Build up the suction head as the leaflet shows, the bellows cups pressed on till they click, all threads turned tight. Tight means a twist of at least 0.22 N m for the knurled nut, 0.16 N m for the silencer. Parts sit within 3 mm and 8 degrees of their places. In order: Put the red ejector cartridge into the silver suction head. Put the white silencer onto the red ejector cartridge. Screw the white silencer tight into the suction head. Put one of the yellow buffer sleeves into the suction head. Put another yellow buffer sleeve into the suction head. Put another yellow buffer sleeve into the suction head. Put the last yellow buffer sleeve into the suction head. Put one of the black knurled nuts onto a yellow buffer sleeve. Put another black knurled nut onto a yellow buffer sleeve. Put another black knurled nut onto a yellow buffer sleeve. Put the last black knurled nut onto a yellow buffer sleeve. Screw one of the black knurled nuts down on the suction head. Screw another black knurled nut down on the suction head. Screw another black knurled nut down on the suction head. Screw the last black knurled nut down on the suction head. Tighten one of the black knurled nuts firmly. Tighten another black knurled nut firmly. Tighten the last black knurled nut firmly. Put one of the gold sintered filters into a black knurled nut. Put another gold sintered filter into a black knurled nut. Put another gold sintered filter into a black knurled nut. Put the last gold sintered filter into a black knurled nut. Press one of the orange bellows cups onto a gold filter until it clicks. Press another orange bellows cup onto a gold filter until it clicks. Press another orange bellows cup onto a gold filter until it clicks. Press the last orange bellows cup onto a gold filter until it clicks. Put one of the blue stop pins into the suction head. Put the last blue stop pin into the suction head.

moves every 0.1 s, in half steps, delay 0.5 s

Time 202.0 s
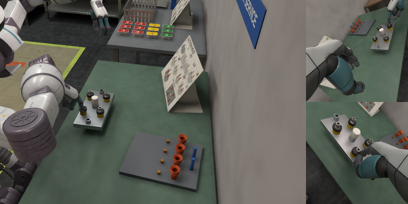C536 R410713516474596493593527526000t544596617i528639648m507550580e423640400 L438668640500600500439500579050t521477653i530407655m506406654e320648680

R528500500i503511497
R528502492i503513496
R526502484
R524500478i497509497
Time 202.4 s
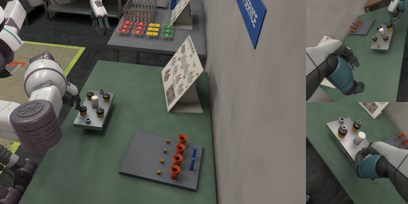C536 R410713522474596492592527528000t544596617i539621654m507550580e426640406 L437669641500600500439500579050t521477653i530407655m506406654e320648680

R516500472i494506498
R506500470i492503499
R494500470i492499501
R484500474i493498501
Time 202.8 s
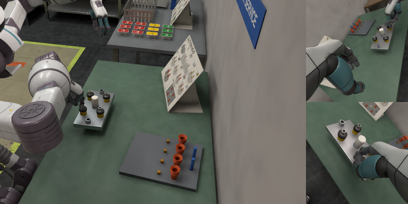C536 R414713523473596492591528530000t544596617i548627652m507550580e426641406 L437669641500600500439500579050t521477653i530407655m506406654e320648680

R476502482i492496502
R474502488i493495502
R480502494i496492504
R490500498i498491504e498490500
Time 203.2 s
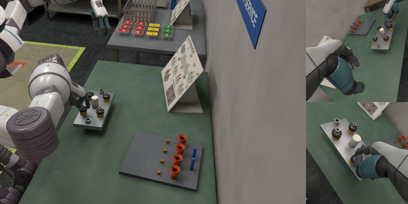C536 R418713518474596492591527530000t544596617i546643646m507550580e423642399 L438669641500600500439500579050t521477653i530407655m506406654e320648680

Ri499490504e500494504
Ri501490504
Ri502490504
Ri503491504
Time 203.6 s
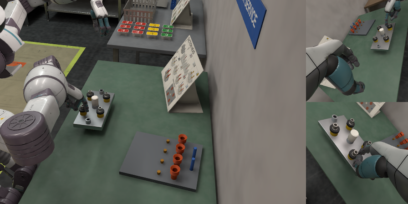C536 R415713515474596492592527529000t544596617i536646645m507550580e422642397 L438669641500600500439500579050t521477653i530407655m506406654e320648680

R498500502i504494502
Ri504497501
Ri505498501
R500500500i505499500
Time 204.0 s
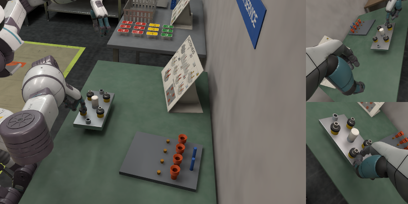C536 R413713514474596492592527528000t544596617i533637649m507550580e422642397 L438669641500600500439500579050t521477653i530407655m506406654e320647680

R506500492i506500500
R510500486i506500500
R508496482i506502499
R504488486i503505498
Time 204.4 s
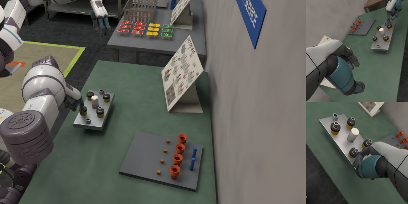C536 R413713514474596492592527528000t544596617i535630652m507550580e422642397 L438669641500600500439500579050t521477653i530407655m506406654e320647680

R502476492i499505498
R502460498i497504499
R502438502e488454500
R508428514500502496500
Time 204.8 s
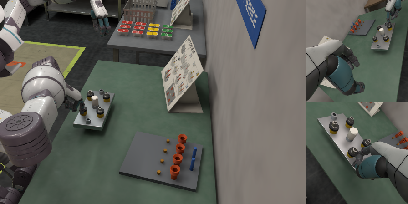C536 R415713512474596492592527529000t544596617i541630652m507550580e420642393 L438669641500600500439500579050t521477653i530407655m506406654e320647680

R522436532502508486500
R536452552504516478500
R548464566506520472500
R550476568506518470500e530462578
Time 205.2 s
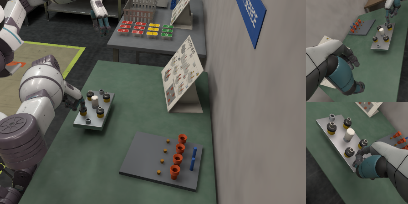C536 R415709511474596492592527529000t544596617i542635650m507550580e418640392 L438669641500600500439500579050t521477653i530407655m506406654e320647680

R540490556506514474500e524474568
R526506538504512480500e520486550
R514520520
R506526508
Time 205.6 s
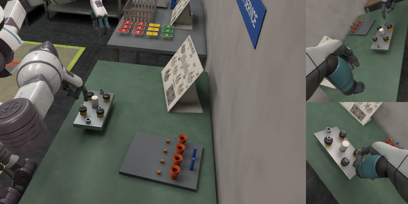C536 R421695518484599496596517522000t544596617i540636650m507550580e421628401 L438668641500600500439500579050t521477653i530407655m506406654e320647680

hold
R502506500
hold
hold
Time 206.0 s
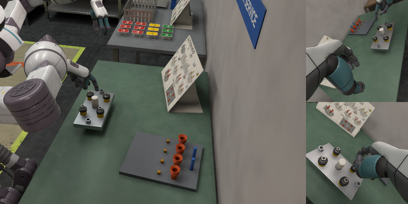C536 R428694528498600499599502514000t544596617i540636650m507550580e424625411 L438669641500600500439500579050t521477653i530407655m506406654e320648680

hold
hold
Rt500499501
Rt499486515i498499501m500499511
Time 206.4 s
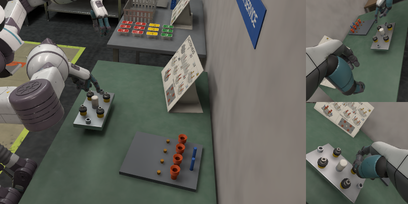C536 R429697529500600500599500513000t544596617i540636650m507550580e426626413 L438669641500600500439500579050t521477653i530407655m506406654e320648680

Rt493451535i496497502m500508542
Rt485418537i494493504m500539567
Rt483410521m501578561
Rt484437504i497497501m502573534
Rt490464495i499499500m502546508
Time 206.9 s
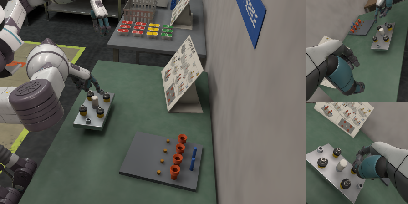C536 R429697529500600500599500513000t544596618i540636650m507549580e426627413 L438669641500600500439500579050t521477653i530407655m506406654e320648680

Rt494484497m501517500
Rt497491498
Rt499504501i500502500m500498500
Rt500510501i500498499m500493499
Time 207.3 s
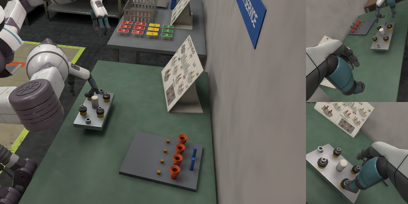C536 R429697529500600500599500513098t527503656i534629654m508613655e426627413 L438669641500600500439500579050t521477653i530407655m506406654e320648680

Rt500512501i500495499m500490499
R500502500t500511501i500491500m500489500
Rt500507500i500491500m500489500
R498504500i500490500m500489500
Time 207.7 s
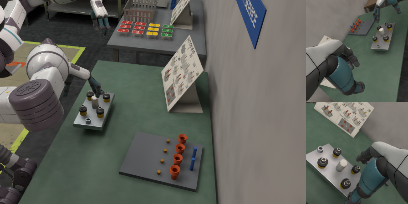C536 R429697529500600500599500513119t521486652i533625655m509630655e426627413 L438669641500600500439500579050t521477653i530407655m506406654e320648680

R500504500t500500498i500489500m500489500
R500506500t500504499i500489500m500489500
R500506500t500508500i500489500m500489500
R500508500t500510500i500489500m500489500
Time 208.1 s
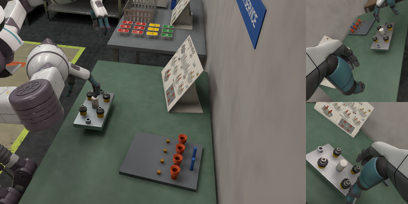C536 R429697529500600500599500513097t521501656i533618655m509618654e426627413 L438669641500600500439500579050t521477653i530407655m506406654e320648680

R500508500t500511500i500489500m500490500
R500510500t500511500i500495500m500495500
R500510500t500511500i500496500m500497500
R500512500t500501500m500498500
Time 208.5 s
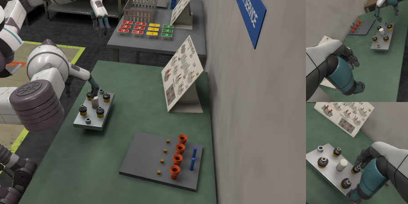C536 R429698529500600500599500513080t522505653i533605655m509604654e426627413 L438669641500600500439500579050t521477653i530407655m506406654e320648680

R500512500t500499500m500499500
R500512500t500501500
R500512500t500501500
R500514500t500506500i500498500m500498500
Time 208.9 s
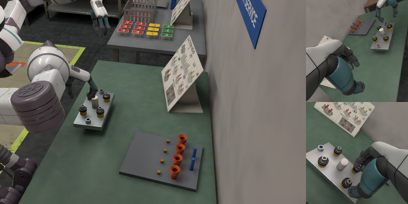C536 R429700529500600500599500513055t521519653i533594655m509594654e427629413 L438669641500600500439500579050t521477653i530407655m506406654e320648680

R500516500t500503500i501500500m501500500
Rt500503500i500499500m500499500
Ri500501500m500501500
hold
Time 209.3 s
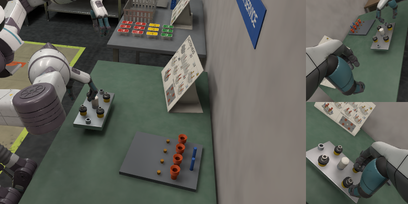C536 R429702529500600500599500513053t521519653i533593655m509593654e427630413 L438669641500600500439500579050t521477653i530407655m506406654e320648680

hold
hold
R500506500
R500512500e500498504
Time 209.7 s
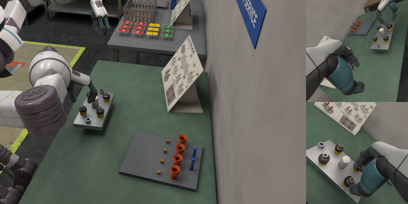C536 R429705529500600500599500513049t522523653i534592655m509593654e428632414 L438669641500600500439500579050t521477653i530407655m506406654e320648680

R500524500
R500534500
R500542502502498498500
R500542500
R500536500
R500532500
hold
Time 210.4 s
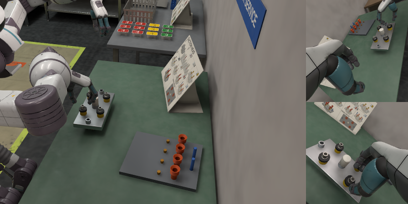C536 R429707529500600500599500513049t522523653i534592655m509593654e428632414 L438669641500600500439500579050t521477653i530407655m506406654e320648680

R500506500
hold
hold
hold
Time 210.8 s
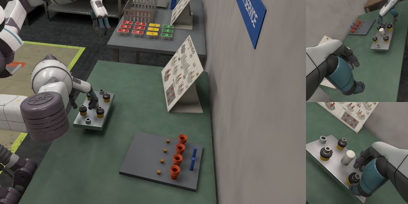C536 R429716529500600501599500514049t522523653i534592655m509593654e430639415 L438669641500600500439500579050t521477653i530407655m506406654e320648680

R498502498t500502500i500498500m500499500
R496502498t500506500i500495500m500495500e498490502
Ri500495500e498490504
Rt500505500i500495500m500495500
Rt500504500i500495500m500495500
Rt500504500i500495500m500495500
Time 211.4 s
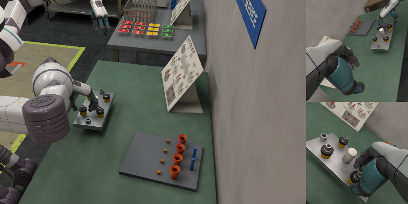C536 R429717529501600501599499514049t522523653i534592655m509593654e430640415 L438669641500600500439500579050t521477653i530407655m506406654e320648680

Rt500505500i500495500m500495500
Rt500505500i500494500m500501500
Rt499500500i500499500m500499500
R500500500500506500500t500512497i499494498m500494498
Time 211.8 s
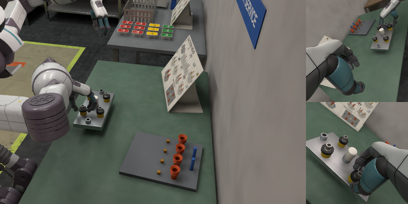C536 R429718529501600501599499514039t522529653i533587655m509588654e430639415 L438669641500600500439500579050t521477653i530407655m506406654e320648680

R500500500500534500500t502521494i499490497m500488496
R500500500500566500500t502523493i498488497e528506578
R500500502500584500500t502523493i498487497m499488496e524468606
R500500502498588500500t502525492i498486496m499487495e510420616
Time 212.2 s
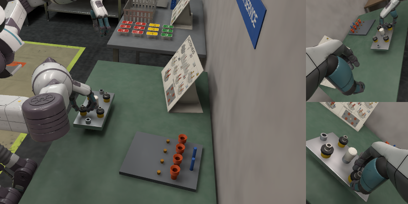C536 R429718529501600501599499514031t522532654i534583655m509584655e430639415 L438669641500600500439500579050t521477653i530407655m506406654e320648680

R498498502498588500500t503529491i498485496m499485495e496400616
R498498500498588500500t504532489i497484495m499484494e486402608
R500498500498588500500t506531489e486428592
R500498498498584502500e482436578
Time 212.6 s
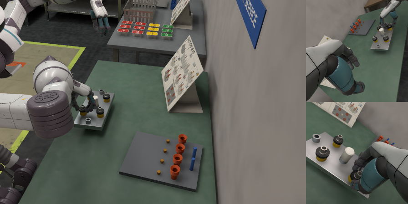C536 R429718529500600501600500492027t522534653i534582655m509583654e433640422 L438668641500600500439500579050t521477653i530407655m506406654e320648680

R498498498498556502500t511531490e484452550
hold
R496496498500506500500t515531490i497484495
R498498498
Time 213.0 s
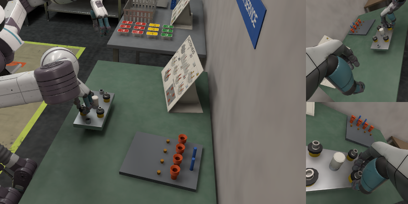C536 R429718529501600501577500436026t518536653i535581655m509583654e433623443 L438669641500600500439500579050t521477653i530407655m506406654e320648680

Rt516531489
hold
R498498500500506502500e498494502
R500498500500514502500t517531489i496483494e492480512
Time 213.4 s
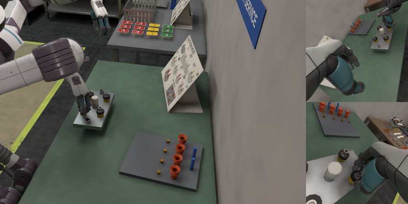C536 R429718529501600500547499412025t514536652i535580655m508582654e430614454 L438669641500600500439500579050t521477653i530407655m506406654e320648680

R498498500500518502500e472442534
R496498502500520500500e442394564
R498496502500522500500t518532488e426380578
R500496502500524500500e436408568
R502496500502524500500t519531489i496482494e452442552
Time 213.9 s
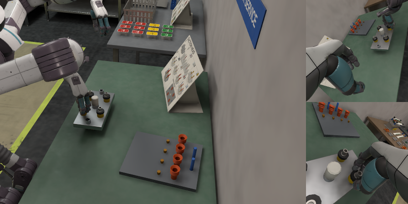C536 R429718529500600500545500411025t515536652i535580655m508581654e429612456 L438669641500600500439500579050t521477653i530407655m506406654e320648680

R502496500502524500500e458456546
R504496500500522500500e460462544
R504496502500522500500t521531488i495480493m500488495e464468542
R504496502500520500500e470474534
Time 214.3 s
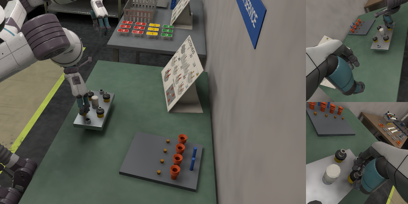C536 R429718529500600500535499406024t515536652i535581655m509581654e420597466 L438669641500600500439500579050t521477653i530407655m506406654e320648680

R506496502502516500500
Rt523531488i495479493
hold
R506496502500504500500
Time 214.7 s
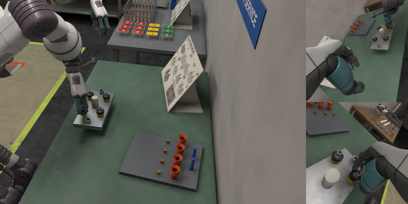C536 R428718529500600500521500402023t515537652i535581655m508579653e409585478 L438669641500600500439500579050t521477653i530407655m506406654e320648680

hold
R506496502500514500500e486490516
R508496500500526502500e478486530
R508496502500526502500e484490524
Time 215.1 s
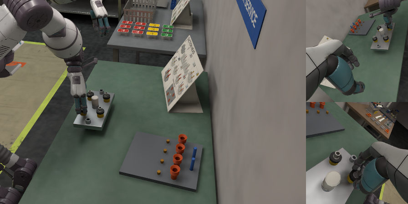C536 R428718529501600500514500401023t515537652i535582655m508579653e407583480 L438669641500600500439500579050t521477653i530407655m506406654e320648680

R508496502500516502500t523532488i495478492m500490496e496498508
hold
hold
hold
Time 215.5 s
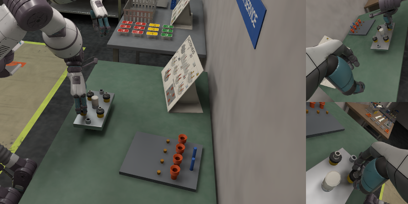C536 R428718529501600500513500401023t515537652i535582655m508578653e406582482 L438669641500600500439500579050t521477653i530407655m506406654e320648680

R506498502t514521494i497486496m500494498
R506500500t504505499i499497499m500498499
Rt500499500i500501500m500501500
R506500502
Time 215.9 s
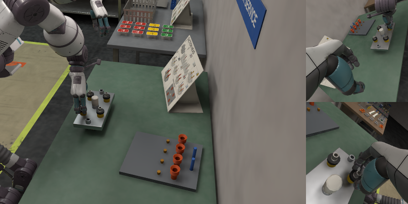C536 R428718529499600499503499400023t513537652i535582655m508578653e403581486 L438669641500600500439500579050t521477653i530407655m506406654e320648680

Rt502499500i500501500m500501500
R504498502t503499500i500501500m500501500
R504482500t503497500i500504500m500503500
R504462500t506492501i499508500m501509501e502492466
R506434500t509488501i498510500m501513500e504488444
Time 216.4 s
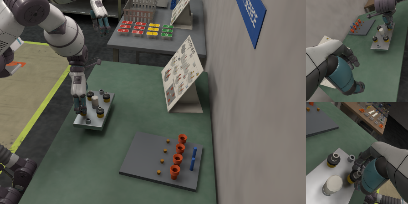C536 R429718529500600499502499400025t511536652i535582655m508579653e403581486 L438669641500600500439500579050t521477653i530407655m506406654e320648680

R506424498500498500500t507491501i499507500e508490434
R508440498500486498500i499502500m500504501e510496440
R508472498500472500500m500500501e524514446
R508494500500462500500t500500501e540534444
